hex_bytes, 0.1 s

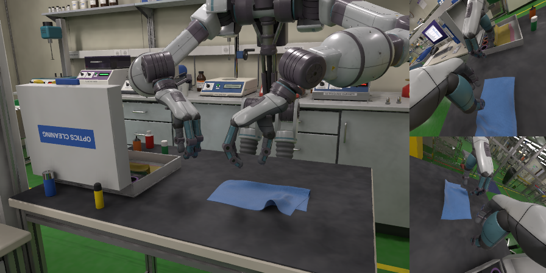R -59 259 883, -1 100 -1, 52 0 -86, 40, tips 21 28 153, 30 88 155, 6 88 155. L 107 262 796, -1 100 -1, 100 1 9, 40, tips 21 -28 153, 30 -88 154, 6 -88 154. Base. Camera 377, -1 25 97, 100 3 0

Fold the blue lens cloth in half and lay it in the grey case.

83F8B98057FB80473BAA580080080080080080080080080079C88080D80D7F68BEAA4800800800800800800800800800800800800
